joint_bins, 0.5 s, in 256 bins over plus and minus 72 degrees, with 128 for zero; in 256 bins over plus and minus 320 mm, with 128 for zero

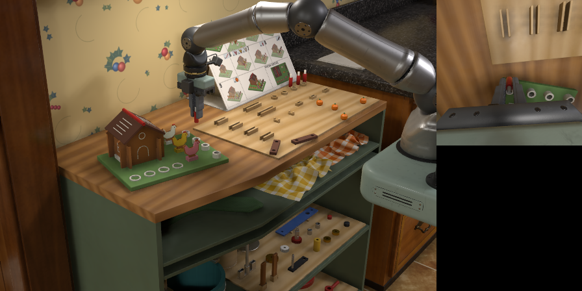R joints -37 57 -32 63 28 68 96, 662 235 75, 0 -1 -100, -100 1 0, 13. Torso joints 533. Base. Camera -483 1436 748, 60 -68 -43, -75 -66 -1

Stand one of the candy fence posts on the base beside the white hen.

125 133 129 120 129 131 135 19 128 128 128 128
